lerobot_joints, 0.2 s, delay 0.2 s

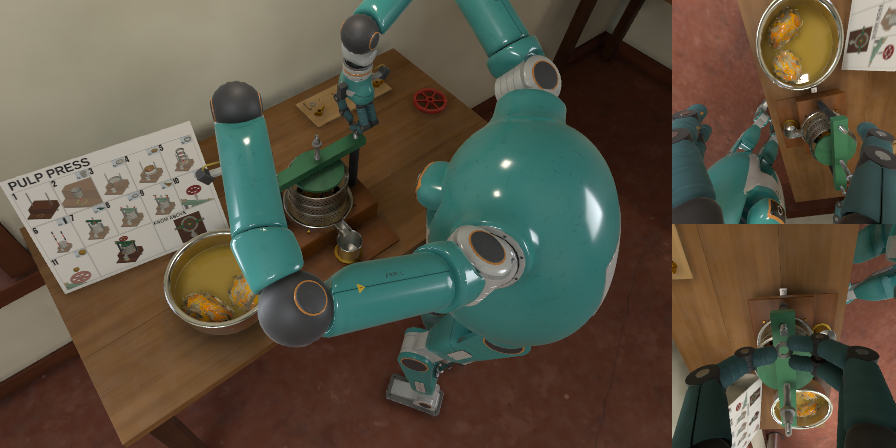R joints 133 61 -94 117 118 -78 -73, 382 -91 296, 0 0 -100, -87 49 0, 9, tips 0 -15 129, 12 11 131, -12 12 131. L joints 121 79 -77 103 -65 102 9, 440 247 377, 0 0 -100, 71 -70 0, 126, tips 0 88 137, 12 -87 139, -12 -87 139. Torso joints 452. Base. Camera 108 682 1104, 21 -52 -83, -92 -40 2
{"right_j1.pos": 132.9, "right_j2.pos": 60.8, "right_j3.pos": -94.0, "right_j4.pos": 116.7, "right_j5.pos": 118.3, "right_j6.pos": -78.1, "right_j7.pos": -72.6, "right_grip.pos": 7, "right_thumb_x.pos": 0.0, "right_thumb_y.pos": -15.2, "right_thumb_z.pos": 129.5, "right_index_x.pos": 11.5, "right_index_y.pos": 10.8, "right_index_z.pos": 131.0, "right_middle_x.pos": -11.5, "right_middle_y.pos": 11.9, "right_middle_z.pos": 131.1, "left_j1.pos": 121.5, "left_j2.pos": 78.8, "left_j3.pos": -76.6, "left_j4.pos": 102.7, "left_j5.pos": -64.7, "left_j6.pos": 101.9, "left_j7.pos": 8.7, "left_grip.pos": 100, "left_thumb_x.pos": 0.0, "left_thumb_y.pos": 88.0, "left_thumb_z.pos": 137.2, "left_index_x.pos": 11.5, "left_index_y.pos": -86.8, "left_index_z.pos": 139.1, "left_middle_x.pos": -11.5, "left_middle_y.pos": -86.7, "left_middle_z.pos": 138.6, "t1.pos": 451.6, "forward.pos": 0.0, "left.pos": 0.0, "turn_left.pos": 0.0}

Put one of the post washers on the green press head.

{"right_j1.pos": 130.8, "right_j2.pos": 61.8, "right_j3.pos": -94.8, "right_j4.pos": 119.6, "right_j5.pos": 115.6, "right_j6.pos": -76.2, "right_j7.pos": -71.4, "right_grip.pos": 0, "right_thumb_x.pos": 0.0, "right_thumb_y.pos": -12.2, "right_thumb_z.pos": 128.2, "right_index_x.pos": 11.5, "right_index_y.pos": 7.7, "right_index_z.pos": 129.7, "right_middle_x.pos": -11.5, "right_middle_y.pos": 8.8, "right_middle_z.pos": 129.8, "left_j1.pos": 121.5, "left_j2.pos": 78.8, "left_j3.pos": -76.6, "left_j4.pos": 102.7, "left_j5.pos": -64.7, "left_j6.pos": 102.0, "left_j7.pos": 8.8, "left_grip.pos": 100, "left_thumb_x.pos": 0.0, "left_thumb_y.pos": 87.4, "left_thumb_z.pos": 137.9, "left_index_x.pos": 11.5, "left_index_y.pos": -86.3, "left_index_z.pos": 139.4, "left_middle_x.pos": -11.5, "left_middle_y.pos": -86.1, "left_middle_z.pos": 138.3, "t1.pos": 451.6, "forward.pos": 0.1, "left.pos": 0.2, "turn_left.pos": 0.0}
